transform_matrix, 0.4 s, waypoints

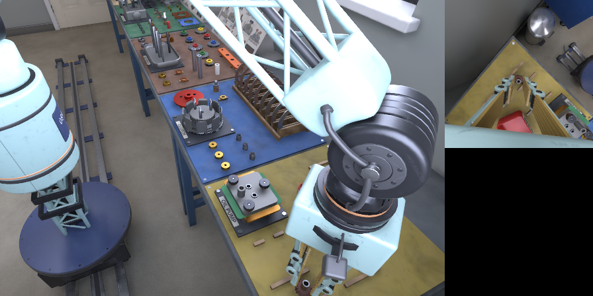R 570 -816 60, 0 0 -100, -58 82 0, 26. Camera 344 -944 584, 29 66 -69, 92 -40 0
matrix: -0.815 -0.579 0.000 0.570 -0.579 0.815 0.005 -0.816 -0.003 0.004 -1.000 0.060; gripper: 0.026

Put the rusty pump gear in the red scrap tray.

matrix: -0.815 -0.579 0.001 0.570 -0.579 0.815 0.003 -0.817 -0.002 0.002 -1.000 0.045
